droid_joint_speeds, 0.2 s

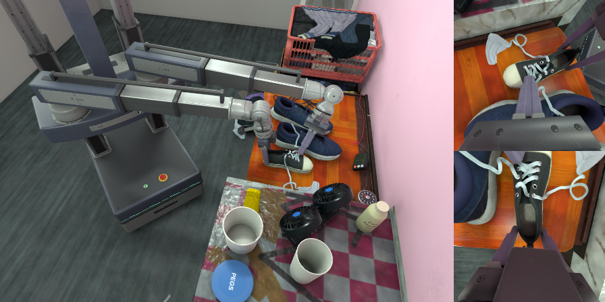R joints -49 176 154 -1 -78 5, 569 414 33, 15 14 -98, 70 -72 0, 49. L joints 41 164 161 30 -103 85, 635 522 65, 16 -52 -84, -86 -49 14, 0. Torso joints 356. Camera 1034 -57 912, -52 31 -80, 53 85 -1

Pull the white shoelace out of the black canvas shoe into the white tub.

[0.00, 0.000, 0.000, 0.00, 0.00, 0.00, 0.51, 0.01, 0.000, 0.001, 0.00, 0.00, -0.01, 1.00, 0.000]
